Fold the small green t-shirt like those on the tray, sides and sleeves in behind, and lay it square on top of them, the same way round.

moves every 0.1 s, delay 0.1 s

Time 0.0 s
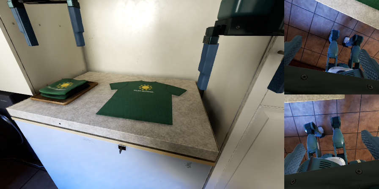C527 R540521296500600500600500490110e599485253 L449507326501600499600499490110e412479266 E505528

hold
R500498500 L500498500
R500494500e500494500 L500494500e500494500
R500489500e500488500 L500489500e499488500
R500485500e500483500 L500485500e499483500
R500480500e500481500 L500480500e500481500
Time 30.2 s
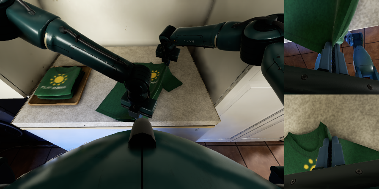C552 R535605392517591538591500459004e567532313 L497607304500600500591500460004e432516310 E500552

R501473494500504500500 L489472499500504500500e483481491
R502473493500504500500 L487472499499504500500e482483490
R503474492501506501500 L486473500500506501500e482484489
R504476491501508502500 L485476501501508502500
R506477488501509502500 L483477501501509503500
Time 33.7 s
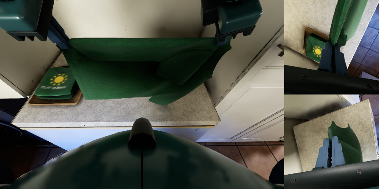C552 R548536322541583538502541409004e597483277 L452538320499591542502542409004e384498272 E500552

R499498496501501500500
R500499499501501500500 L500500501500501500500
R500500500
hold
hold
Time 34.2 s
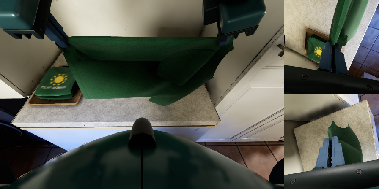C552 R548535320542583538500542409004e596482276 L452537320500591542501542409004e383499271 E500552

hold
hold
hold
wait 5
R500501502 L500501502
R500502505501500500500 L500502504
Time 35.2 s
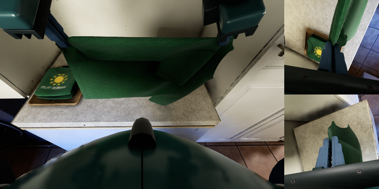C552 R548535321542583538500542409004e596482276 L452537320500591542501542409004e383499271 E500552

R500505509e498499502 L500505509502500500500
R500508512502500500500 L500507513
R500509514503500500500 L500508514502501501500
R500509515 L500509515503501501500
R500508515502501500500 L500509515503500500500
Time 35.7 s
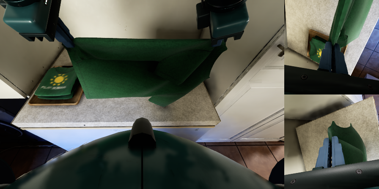C552 R548539327542581540500544410004e595482279 L453541326499590545500545410004e384500273 E500552

R500508515502500500500 L500508515
R500508514502500500500 L499508515502500500500
R500509514502500500500 L500508515e502501504
R500509515 L500508515e503500504
R500509515501500500500 L500508515501500500500
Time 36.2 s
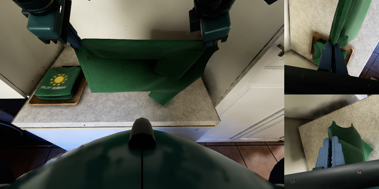C552 R548544335542580543500547412004e593485283 L452545334499588547500547412004e385502276 E500552

R500508515 L500509515502500500500
R500508515502500501500 L500508515
R500508514 L499507514
R500508512501500500500 L499507513501500500500
R500506510 L500506510
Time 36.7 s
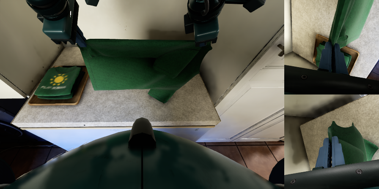C552 R548548343542579544500549413004e592488287 L452550342499587549501549413004e386503280 E500552

R500503506 L500504506
R500501503
hold
hold
hold
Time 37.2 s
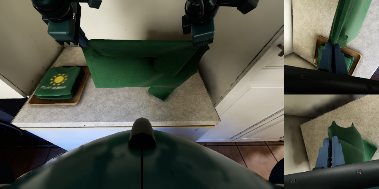C552 R548550345542579544500549413004e591489289 L452551345499587549501549413004e387504281 E500552

hold
hold
hold
hold
hold
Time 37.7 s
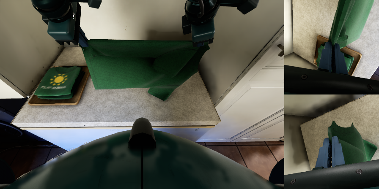C552 R548550345542579544500549413004e591489289 L452551345499587549501549413004e387504281 E500552

hold
hold
hold
hold
hold
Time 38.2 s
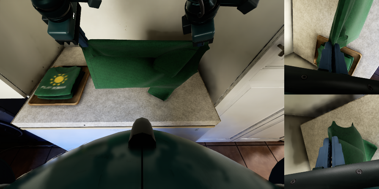C552 R548550345542579544500549413004e591489289 L452551345499587549501549413004e387504281 E500552

hold
hold
R501501501 L500501502
R501502502 L500502503
R500505505 L500504505
R500507507 L500507507
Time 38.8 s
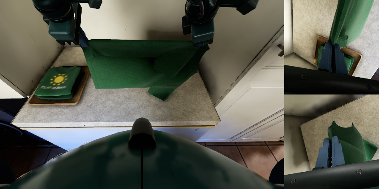C552 R548550346542579544500549413004e591489289 L452552346499587549501549413004e387505282 E500552

R500509510e495501504 L500509510
R500510512 L500510512501501500500
R499511513 L499511513
R500512513 L499512514
R500511514 L500511514
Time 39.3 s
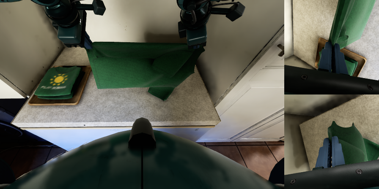C552 R548556352542579544500549413004e588491292 L452557352500587550500550413004e388507284 E500552

R500511514 L500511514e506501507
R500511514 L500510514
R500511513 L500510514
R500511513 L500511514
R500511514 L500510514
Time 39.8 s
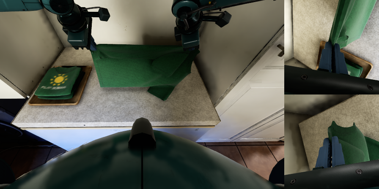C552 R548562360542579544500549413004e586496296 L452564360500587550500550413004e391509288 E500552

R500511514 L500510514
R500511514 L500510514
R500511514 L499511514
R500511514 L499511514
R500511514 L500511514
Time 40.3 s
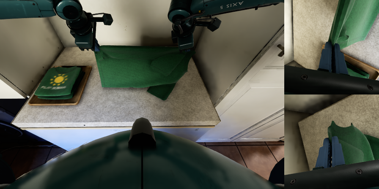C552 R548568368542579545500549413004e583500301 L452570367500587550500550413004e394512292 E500552

R501511514 L500510514
R501512513 L500511514
R500512513 L500511514
R500512513 L499511513e508504507
R500511513 L500511513e508502506
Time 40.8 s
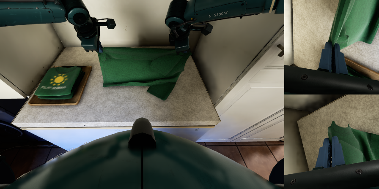C552 R548575375542579545500549413004e579506304 L452576375500587550500550413004e398516297 E500552

R500511513 L500511513
R500511512 L500511512
R500510510 L500510510
R500508508 L500507508
R500505506 L500504505
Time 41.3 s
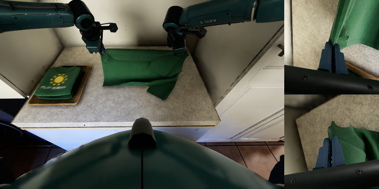C552 R547581381542579545500549413004e576511307 L452582381500587550500550413004e402518300 E500552

R500502503 L500502503
R500501501 L500501502
hold
R501500500500501500500
hold
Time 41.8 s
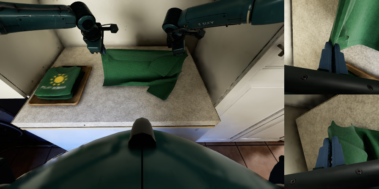C552 R547582383542579545500549413004e575512308 L452583383500587550500550413004e403519301 E500552

R500500500
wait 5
R500500499 L500500499
R500500498 L500500497
R500500496 L499500495
R500500493 L499501494
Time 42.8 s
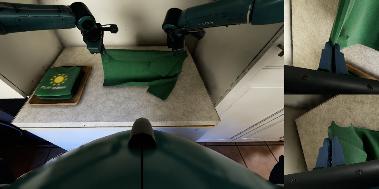C552 R547582382542579545500549413004e575512308 L452583382500587550500550413004e402519301 E500552

R500501491 L500502492
R501503489 L500503489
R500504488 L500504488
R500504487 L500504487
R500505488501500500500 L500506487
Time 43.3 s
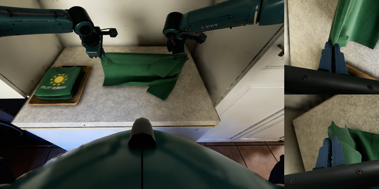C552 R547583377542579545500549413004e577511307 L452584377500587550500550413004e400519299 E500552

R500507489 L500508489501500500500
R500510489501500500500e508508500 L500510490
R500511490e508511501 L500511490501500501500
R501512490502501500500e505506500 L500512490502500501500
R500512490 L500512490
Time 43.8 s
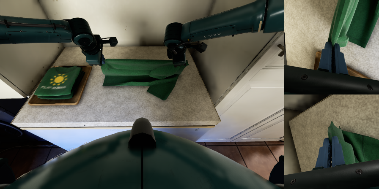C552 R548588371542578546500551414004e581513306 L452589370499586551500551414004e397520297 E500552

R499511490501500500500 L499512490501500500500
R500511491501500500500 L500512491501500500500
R500512491502500500500 L500512491502500500500e497501498
R500512491502500500500 L500512492502500500500e498502499
R500512491502500500500 L500511492502500500500
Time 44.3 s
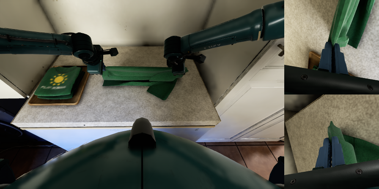C552 R547594365542577548500553415004e582515307 L452596365499584554500554416004e395523296 E500552

R500512491502500500500e505511501 L500512491502500500500
R500511491502500500500e508516501 L500512491502501500500
R500511491502500500500 L500512491502501500500
R500511491502500500500 L499511491502500500500
R500511490502500500500 L499511491502500500500
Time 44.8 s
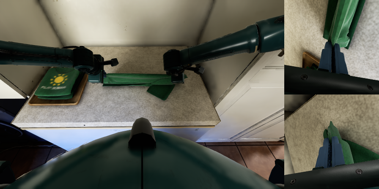C552 R547601360542575551500556417004e584521307 L452603360500582557500557418004e393526295 E500552

R500511490503501500500 L500510491503500500500
R500511490503501500500 L501511490503500500500
R500510490503500500500 L500511490503500500500
R500509489 L500510490
R500509489502500500500 L500509489502500500500
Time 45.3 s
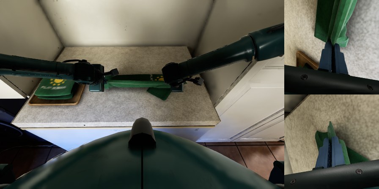C552 R547607355542572555500560420004e584524308 L452609355500580561500561420004e391531294 E500552

R500509489503500500500 L500509489503500501500
R500509489503500500500 L500509489503500500500
R500509488503500501500 L500509489503500500500
R500508488503500500500 L500508488503500500500
R500507488 L500507488503500500500
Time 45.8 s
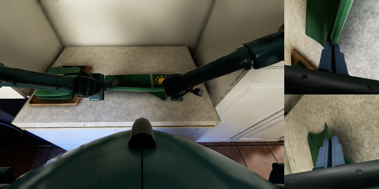C552 R548612348542570558500564423004e584528308 L452613349499576564500564424004e390535293 E500552

R500506489501500500500 L500506489
R500504490502501500500 L500505490
R500503491 L500504491501500500500
R500503493 L499503494
R500502496 L500502496
